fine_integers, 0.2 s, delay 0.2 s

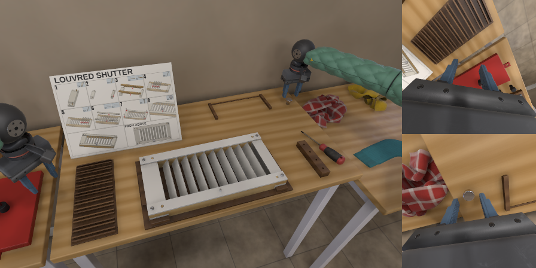R 937 -477 56, 0 -1 -100, 10 99 -1, 48. L 649 481 161, 0 0 -100, -66 75 0, 50. Base. Camera 139 193 736, 68 -21 -70, -29 -96 1
93681,-47746,5598,-1623,-31332,97,4752,64865,48149,16106,-11165,29357,39,4998,0,0,0

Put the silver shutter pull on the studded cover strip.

93721,-47845,2958,-1622,-31328,98,4563,64865,48136,16111,-11166,29357,38,4998,2,3,4
